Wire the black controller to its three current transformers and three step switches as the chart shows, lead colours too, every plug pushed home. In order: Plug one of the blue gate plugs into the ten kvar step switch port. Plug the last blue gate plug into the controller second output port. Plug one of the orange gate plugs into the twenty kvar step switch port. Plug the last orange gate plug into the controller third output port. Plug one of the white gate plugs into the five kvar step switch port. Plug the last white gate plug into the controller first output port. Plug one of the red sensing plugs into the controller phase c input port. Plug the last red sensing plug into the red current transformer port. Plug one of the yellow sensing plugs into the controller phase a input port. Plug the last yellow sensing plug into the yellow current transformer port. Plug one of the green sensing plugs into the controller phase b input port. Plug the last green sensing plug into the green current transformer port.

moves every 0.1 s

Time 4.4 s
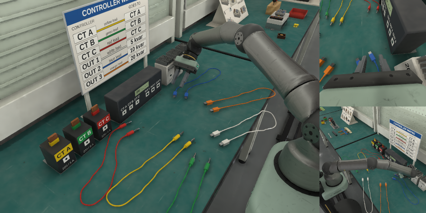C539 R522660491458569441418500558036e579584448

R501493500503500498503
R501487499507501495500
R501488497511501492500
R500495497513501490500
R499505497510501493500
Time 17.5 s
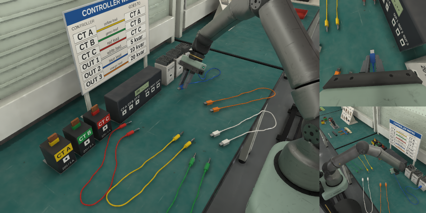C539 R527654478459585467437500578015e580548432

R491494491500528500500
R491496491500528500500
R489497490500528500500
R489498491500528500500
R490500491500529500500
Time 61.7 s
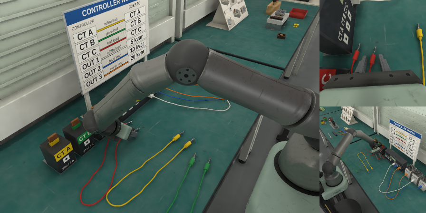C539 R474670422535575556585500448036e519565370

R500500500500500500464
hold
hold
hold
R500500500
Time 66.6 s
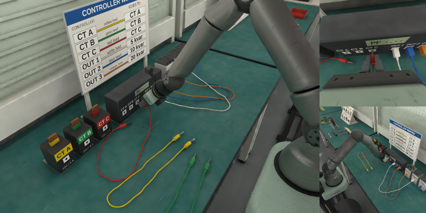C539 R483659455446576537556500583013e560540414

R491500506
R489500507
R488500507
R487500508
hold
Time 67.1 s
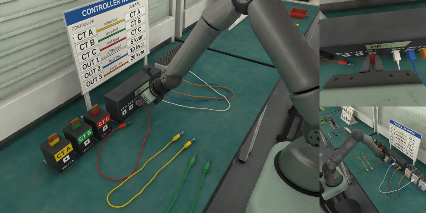C539 R481659456447576536556500583013e559540413

hold
hold
R492500504
R491500505
hold
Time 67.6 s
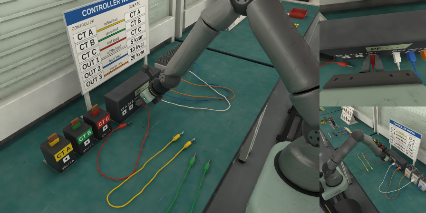C539 R480659457446576537556500583013e558541414

hold
R497500501
R500500499
hold
R501501498
hold
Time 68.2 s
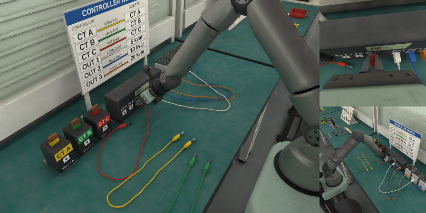C539 R480660457445575537556500583013e559541414

hold
hold
R500501499499500500517
hold
R499500501
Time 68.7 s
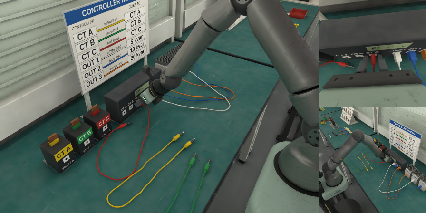C539 R480660456445575537556500583030e559541415

hold
R500500500
hold
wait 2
R505491496
R511482491
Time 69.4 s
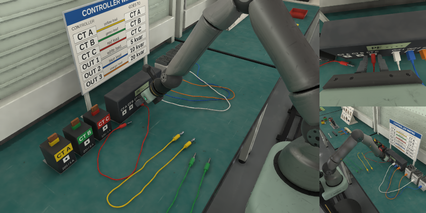C539 R481657455445575537556501583030e560540414

R514473481
R511470471499500499500
R496474459499500498500
R479483453499500497500
R467491451498500497500e471493450
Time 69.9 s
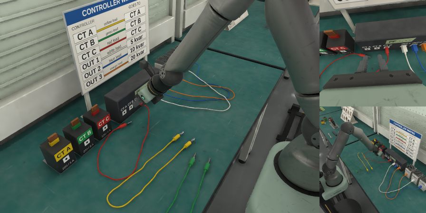C539 R479644435447577536556500583030e561527395

R464497454498500497500e470500455
R466502460499500497500e471506460
R470506465499500498500e473509461
R474506469499500498500e474510459
R476507473499500498500e479511469
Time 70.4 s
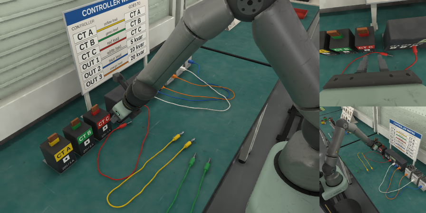C539 R462646415451580533556500583030e545530372

R478508475499500499500
R480509478499500499500
R478510477499500499500
R475517473499500498500
R474521474499500498500
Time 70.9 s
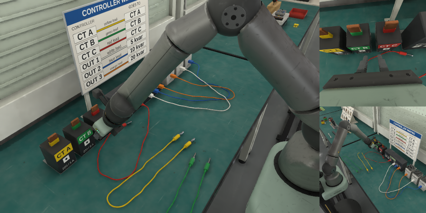C539 R449654401453582532556500583030e538537372

R480522482499500499500
R487519490
R494512497
R498505500
hold
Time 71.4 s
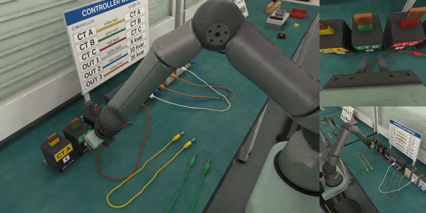C539 R444661398454583532556500583030e531544370

hold
R500500500
hold
R499503501
R496509503
R494515503
R495519503
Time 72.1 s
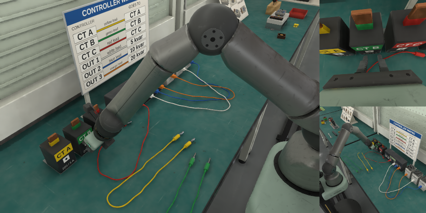C539 R443664398454583531556500583030e529548370

R497517502
R499512501
R500506501
R500502500
R503500499
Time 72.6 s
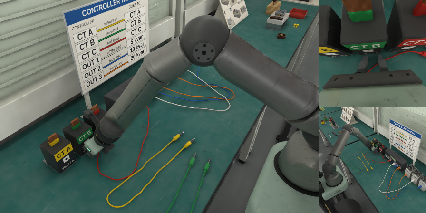C539 R442670399454583531556500583030e525552368

R510499497
R516500493e502494471
R521502492500501499500e503494472
R523501492e508488502
R525500492500500500500e512484522
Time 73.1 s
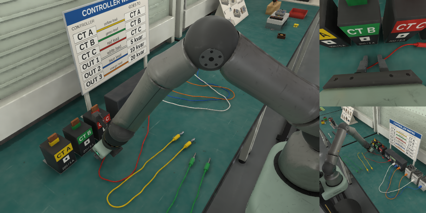C539 R451670396454583532556499583030e528548360

R533500489
R539500483
R542500483
R539498485
R528488489
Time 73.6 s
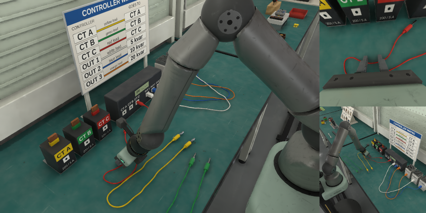C539 R471669388454583532556500583030e536539371

R516478494
R507476497
R502479499
R499485501
R499491500
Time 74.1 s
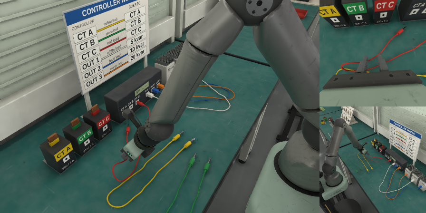C539 R475658386454583531556500583030e545530366

hold
hold
hold
hold
R499497507500505500500
R498495514500511500500
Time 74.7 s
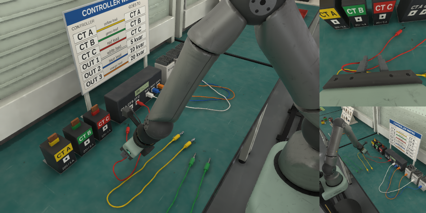C539 R475657387455583533559500581030e545529365

R497493521500517500500
R497492528499522499500
R496492532499525499500
R496495534499527499500
R496499536499528499500
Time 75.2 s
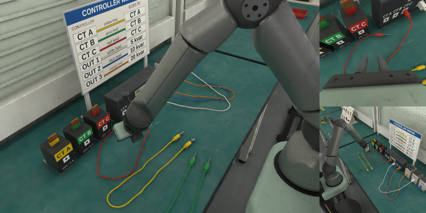C539 R473653403473584547587500550030e543532366

R496502536499528500500
R497506533500526500500
R497509530500523500500
R497513524499517500500
R498515518500511500500
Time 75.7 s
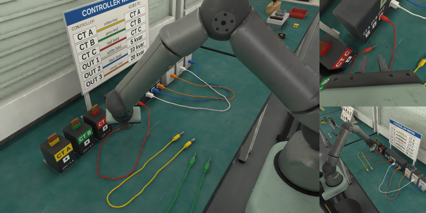C539 R471657420497585553600500507030e534542376

R499511510500506500500
R499506504
R500502501
hold
hold
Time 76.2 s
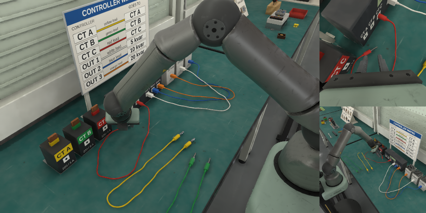C539 R471661423500585553600500501030e532545377

R495496495500495500500
R489493489500489500500
R484489482501483500500
R480488478501478500500
R476489475501475501500
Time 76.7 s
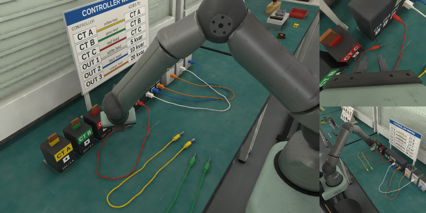C539 R464656416487584552597500526030e534542374

R474491473501473501500
R472495471501472500500
R473498472501472501500
R474503475500474501500
R477508478500478501500e494506497
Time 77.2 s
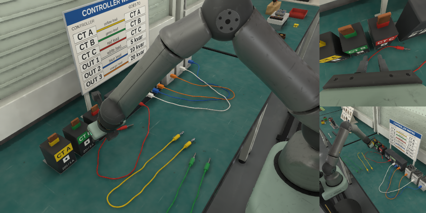C539 R449654401461583539571500570030e535540373

R481513485500483501500
R486515490500488501500
R492512497500494501500
R497507498500498500500
hold
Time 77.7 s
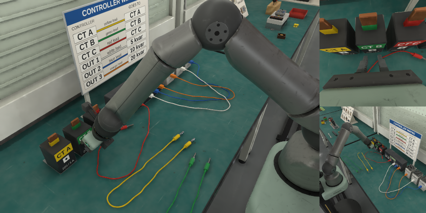C539 R443661396454583531556500583030e531545372

R500500501
hold
hold
R497507502
R494514504
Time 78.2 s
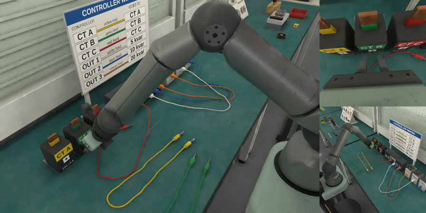C539 R442663396454583531556500583030e530546372

R495519504
R497519503
R498514501
R499507501
R500503499
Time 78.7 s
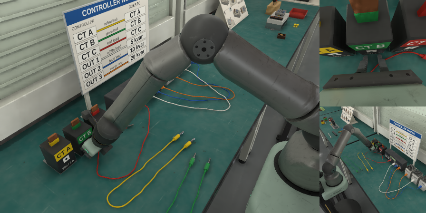C539 R441670398454583531556500583030e526552371

R501501499
R508500497
R517499494
R526499490e507487481
R534500487e511484493
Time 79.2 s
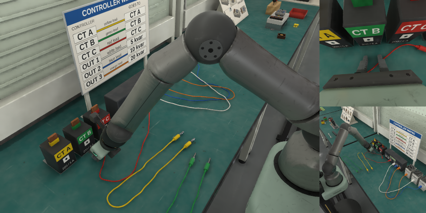C539 R450670394454583531556500583030e527548364

R540501485
R542501484
R543500484
R542499484
R531490488
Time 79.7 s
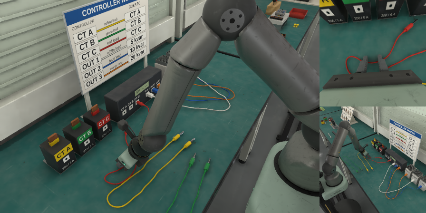C539 R472669385454583531556500583030e536539370

R518480493500500500500
R508476496
R503477499
R500484501
R500491500
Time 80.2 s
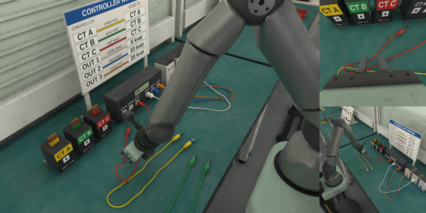C539 R476658384453583531556500583030e545530366

hold
R500499500
hold
hold
hold
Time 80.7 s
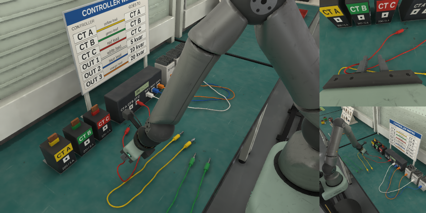C539 R476658384454583531556500583030e545529366

R499497507500505500506
R498494515500511500500
R496493522500517500500
R495492529499522499500
R495493534499525499500
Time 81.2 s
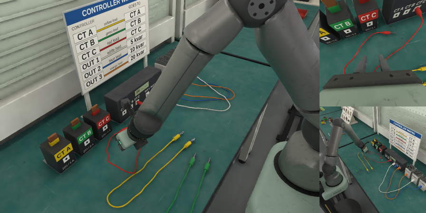C539 R474654395465583543578500563036e545530364

R496494537499527499500
R496498537499528499500
R495502537499528500500
R495506535499526500500
R496509531500523500500
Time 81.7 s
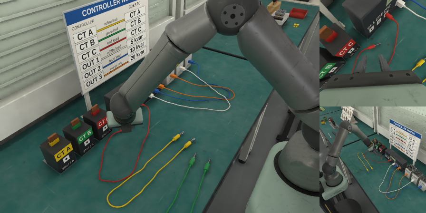C539 R471655416491585553599500516036e538537373

R497513525500517500500
R498515518500511500500
R499511511500505500500
R499506504500501500500
hold
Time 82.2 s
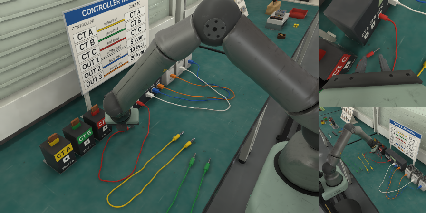C539 R470660422499585553600500502036e532545378

hold
R500500500
hold
R500499500500499500477
R499494501500495500500
R497488503499490500500
R496485505499485500500
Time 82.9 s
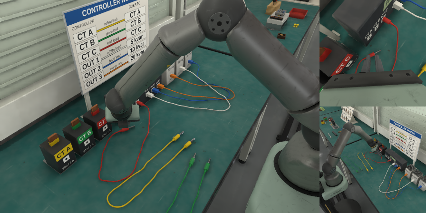C539 R469657423493585552599500513013e534543378

R494485505499480500500
R494491506498479500500
R494499508498480499500
R494509507499484499500
R495515506499490500500
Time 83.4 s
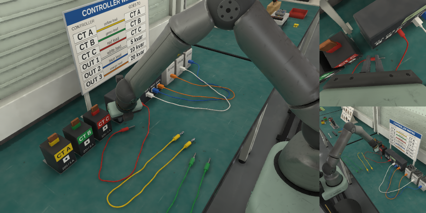C539 R466656427477586545589500546013e540539384

R497513504499495500500
R499507502
hold
hold
hold
R498507503500498500500
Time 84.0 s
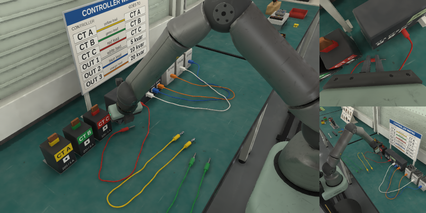C539 R466659428476587544588500548013e538541386

R496515506500495500500
R496519506500495500500
R497518503501497501500
R499514501
R500508501
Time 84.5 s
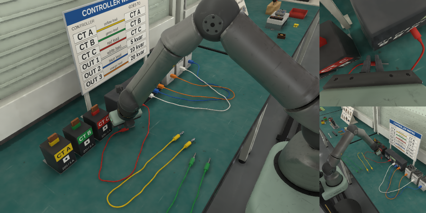C539 R464668430473586543584500554013e534546386

hold
R500501499499499500500
R504500494498495499500
R510500489496490497500
R516502483494484494500
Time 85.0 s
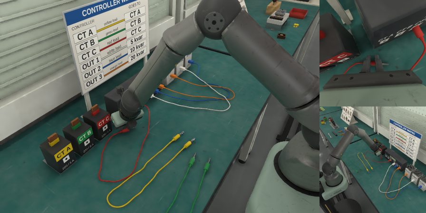C539 R466668427471588538580500560013e536545389

R520503478493479493500
R523503473492475491500
R523499473493474491500
R517489481494480493500
R509478487496488496500
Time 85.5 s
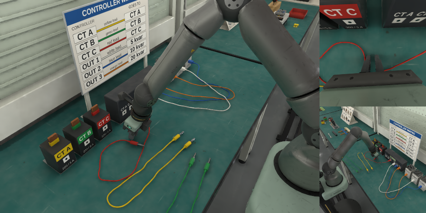C539 R477667415474595515548500587013e550541405

R504475494498495498500
R501478499
R500484500
R500491500
hold
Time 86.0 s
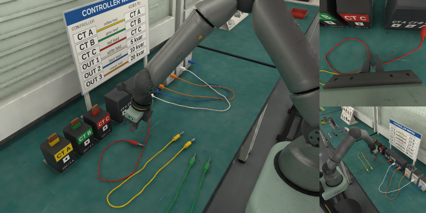C539 R478657413475596512544500590013e557537408

hold
R500499500
hold
R500500500
hold
R500500500501502500517
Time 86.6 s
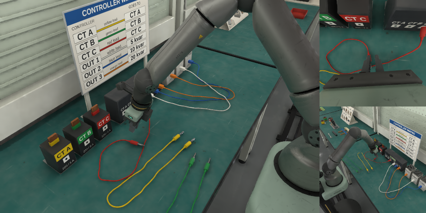C539 R478657413475596512545500590013e557537408

R500498500501507501500
R500497498501514502500
R500497498502520503500
R499496498503523503500
R500496498503526503500
